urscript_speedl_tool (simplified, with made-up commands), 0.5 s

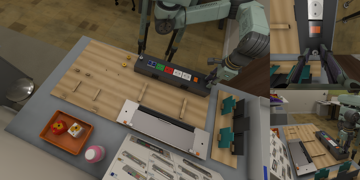R 395 538 303, 0 100 0, 38 0 92, 30. Base. Camera 624, 3 90 42, 100 -4 0

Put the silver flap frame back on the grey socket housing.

speedl(in_tool([0.030, -0.057, -0.087, 0.05, 0.00, 0.00]), a=5)
rq_move(96)
set_base([0.000, 0.000, 0.000])
